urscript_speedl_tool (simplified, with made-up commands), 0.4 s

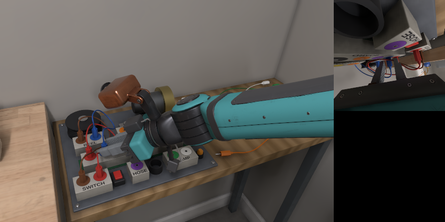R -115 414 442, -84 52 17, -20 -1 -98, 24. Camera 461, 3 57 82, 100 -5 0

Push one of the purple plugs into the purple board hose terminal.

speedl(in_tool([-0.007, -0.001, -0.069, 0.02, 0.10, 0.01]), a=5)
rq_move(198)
